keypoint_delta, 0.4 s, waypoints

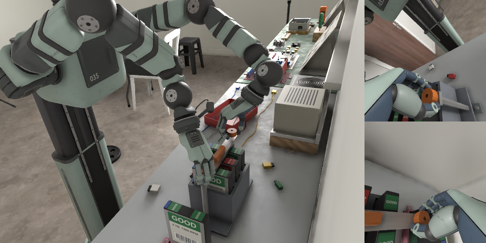R 5 462 522, -1 100 0, 37 1 -93, 24, tips 13 21 105, 18 58 106, 3 59 106, -11 57 103. L 100 463 698, -1 100 -1, 100 1 8, 25, tips 13 -20 105, 18 -58 106, 4 -58 105, -11 -57 103. Base. Camera 650, -5 51 86, 99 11 0

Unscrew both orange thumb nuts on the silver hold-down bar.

R498500500508499483493499516t501516495i499489496m500494498r500497500 L499500499481500501518500505t502477492i499512496m500505498r500502500 B500500500
